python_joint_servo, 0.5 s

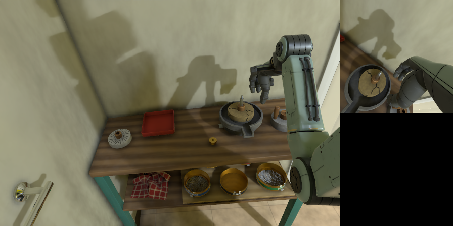R joints 58 10 118 4 -92 -6, 384 -426 158, 0 0 -100, 63 -78 0, 56, tips 20 18 149, 31 93 150, 8 94 150, -13 48 79. Torso joints 723. Base. Camera 190 276 647, 55 -56 -62, -78 -61 -14
arm.servo_j([1.019, 0.183, 2.061, 0.078, -1.600, -0.103])
arm.gripper.move(0.056)
arm.move_thumb(0.020, 0.018, 0.149)
arm.move_index(0.031, 0.093, 0.150)
arm.move_middle(0.008, 0.094, 0.150)
arm.move_ring(-0.013, 0.048, 0.079)
torso.move(0.723)
base.move(0.000, 0.000, 0.000)

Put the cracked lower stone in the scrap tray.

arm.servo_j([0.866, 0.233, 2.083, -0.002, -1.669, 0.002])
arm.move_ring(-0.013, 0.049, 0.079)
